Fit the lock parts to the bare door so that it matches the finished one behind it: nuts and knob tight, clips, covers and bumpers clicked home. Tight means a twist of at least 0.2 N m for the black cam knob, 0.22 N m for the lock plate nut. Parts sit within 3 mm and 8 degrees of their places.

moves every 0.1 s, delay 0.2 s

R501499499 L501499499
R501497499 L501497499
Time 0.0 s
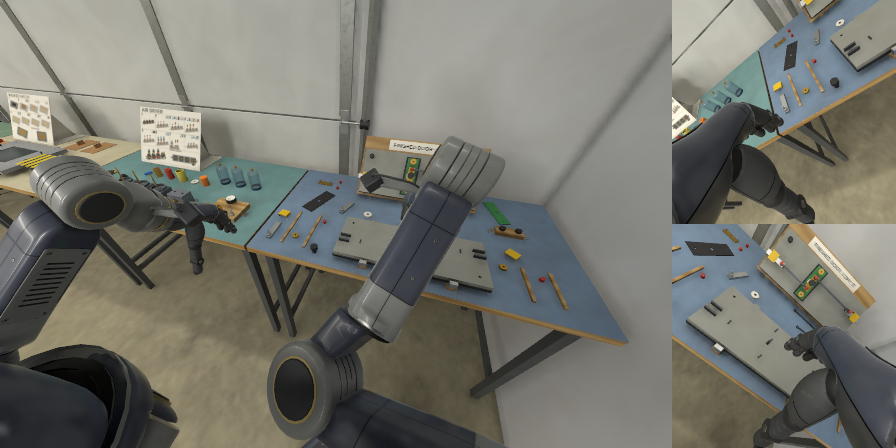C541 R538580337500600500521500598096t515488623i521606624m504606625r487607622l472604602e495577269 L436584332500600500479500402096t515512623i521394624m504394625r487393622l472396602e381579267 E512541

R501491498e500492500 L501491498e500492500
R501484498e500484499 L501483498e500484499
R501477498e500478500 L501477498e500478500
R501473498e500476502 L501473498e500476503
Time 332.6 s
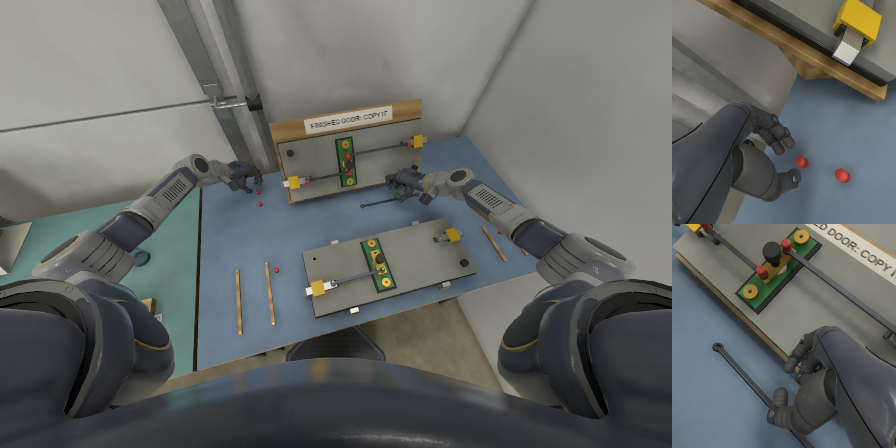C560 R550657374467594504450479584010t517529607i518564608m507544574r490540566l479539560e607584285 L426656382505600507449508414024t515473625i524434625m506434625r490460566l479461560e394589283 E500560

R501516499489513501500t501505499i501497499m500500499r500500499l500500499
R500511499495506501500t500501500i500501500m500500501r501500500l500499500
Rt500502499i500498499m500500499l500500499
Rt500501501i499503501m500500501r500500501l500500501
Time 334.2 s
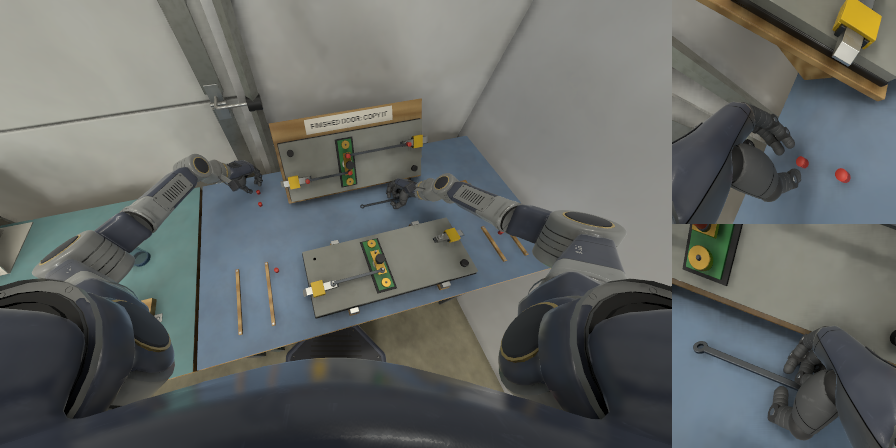C560 R550669373462592490475500597008t518531606i518564608m506544574r490540566l478539560e602584291 L426656382505600507449508414024t515473625i524434625m506434625r490460566l479461560e394589283 E500560

hold
Ri501495500
Ri500495500
Ri500495500
Rt499501500i500495500
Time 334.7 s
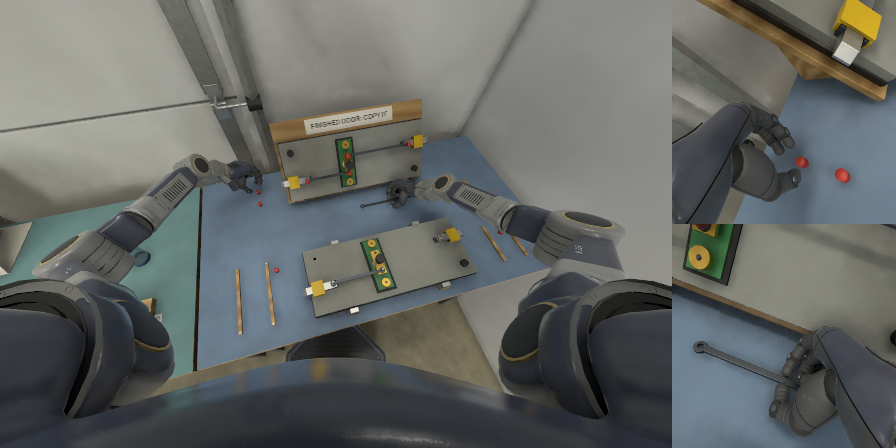C560 R550669373463592490475500597001t518535606i519559608m506544574r490540566l478539560e602584291 L426656382505600507449508414024t515473625i524434625m506434625r490460566l479461560e394589283 E500560

Rt500502500i500501500
R500500498t500499500i500499500
Rt500501499i500497499m500500499r500500499l501500499
Rt500502499i501495498m500500497r500500497l501500497
Rt500502498
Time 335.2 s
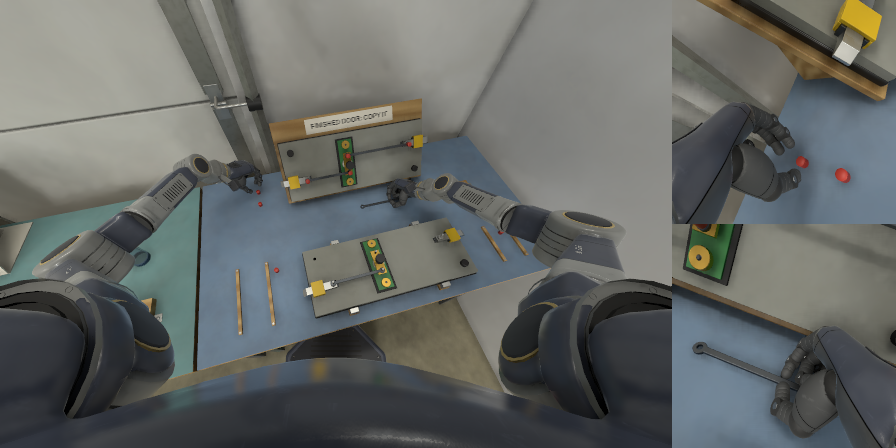C560 R550669373462592490475500597000t518536606i519556608m506544574r490540566l478539560e602584291 L426656382505600507449508414024t515473625i524434625m506434625r490460566l479461560e394589283 E500560

Rt500504498i501496498m500500497r500500497
Rm500500497r500500497l501500497
Rt500502499i500497499m500500497
Ri500498499m500500497r500501498l500501498
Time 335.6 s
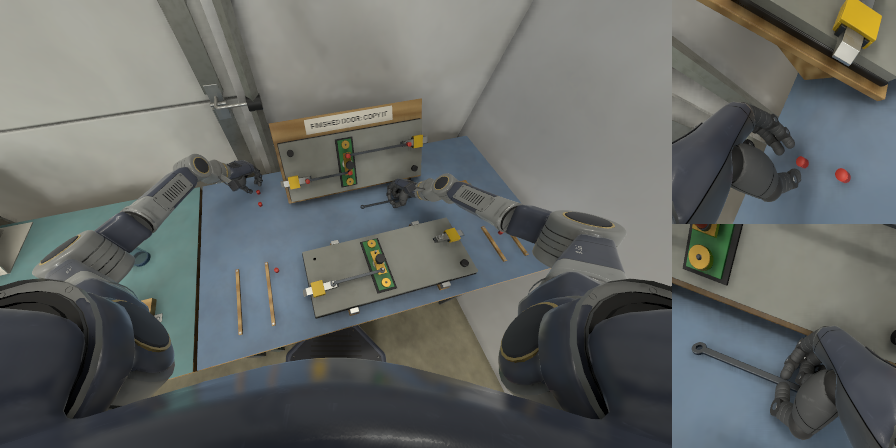C560 R550669373463592490475500597000t518536606i519555608m506544570r490540562l479539556e602584291 L426656382505600507449508414024t515473625i524434625m506434625r490460566l479461560e394589283 E500560

R500497499
R500492499
R500485500
R500477500500500500500e507480505
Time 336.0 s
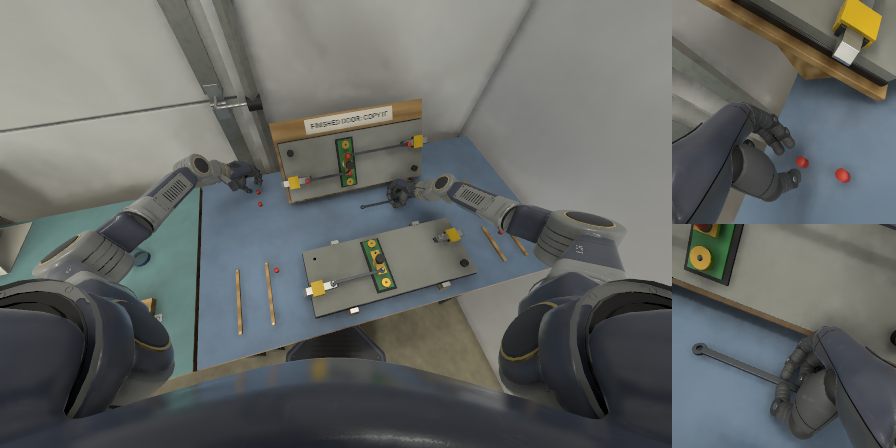C560 R550668373462592490475500597000t518535606i519555608m506544567r490541560l479540554e603583291 L426656382505600507449508414024t515473625i524434625m506434625r490460566l479461560e394589283 E500560

R500472499e509475504
R501470499e508475504
R501468495e510474500
R501466487500500502500t500503499i500497499e514471494
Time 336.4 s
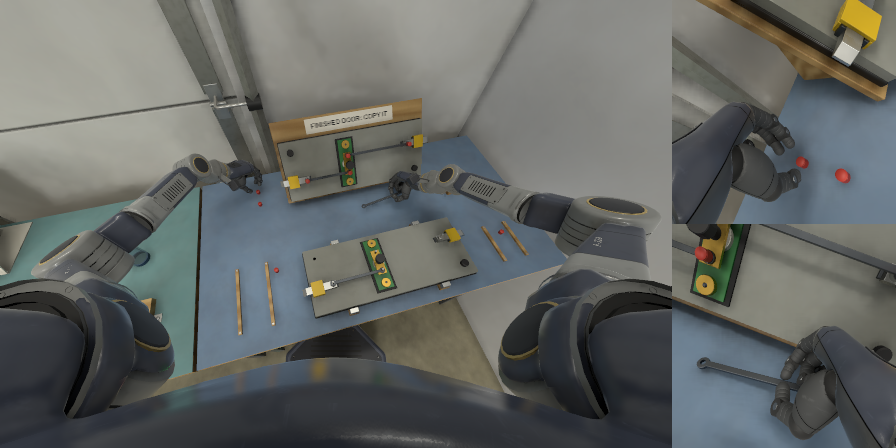C560 R550657373463592490475500597000t518536606i519555608m506544567r490541560l479540554e607572292 L426656382505600507449508414024t515473625i524434625m506434625r490460566l479461560e394588283 E500560

R502469475499500503500r499501499e518474485
R504476462498499504500i501496498m500501499l500501499e522481474
R505484453499499505500t501504499m500501498r500501498e523491466
R506492449499500506500t501505498r500501498l500501498e522499460
